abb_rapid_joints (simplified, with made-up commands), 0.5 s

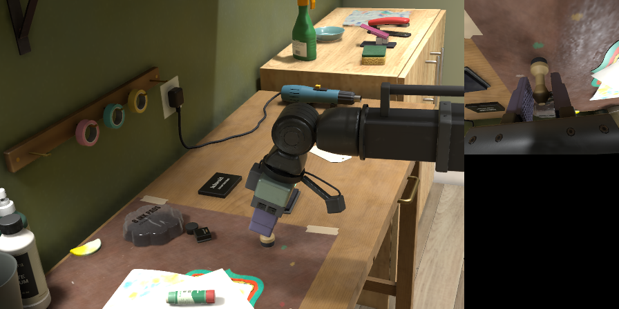R joints -8 84 84 0 -70 0, 673 84 47, 33 5 -94, -14 99 0, 27. Torso joints 499. Camera 317 862 584, 42 -80 -43, -90 -43 -8
MoveAbsJ [-7.7,83.6,83.6,0.1,-70.4,-0.1], v10, fine, tool0;
g_MoveTo 27.1;
Set_torso [499.2];

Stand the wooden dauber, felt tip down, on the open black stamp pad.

g_MoveTo 14.2;
Set_torso [511.8];
